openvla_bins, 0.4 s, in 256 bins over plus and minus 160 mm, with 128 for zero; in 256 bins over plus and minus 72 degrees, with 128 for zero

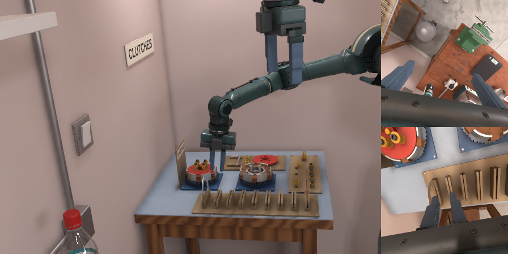R 88 131 1510, -3 94 34, 98 10 -19, 21. L 175 -105 861, 9 95 31, 18 29 -94, 110. Base. Camera 724, -9 -95 -31

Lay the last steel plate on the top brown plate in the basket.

95 131 115 125 132 117 48 128 128 128 128 128 128 255 128 128 128
